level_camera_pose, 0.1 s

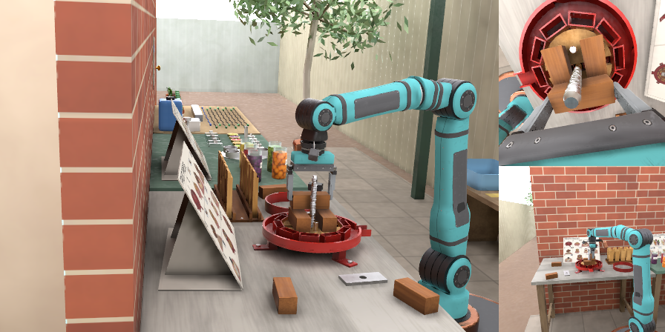R 185 454 1591, 0 100 0, -99 0 -15, 103. Camera 594, 1 23 97, 100 -4 0
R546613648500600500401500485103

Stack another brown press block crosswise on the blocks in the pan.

R546614648500600499401500485093
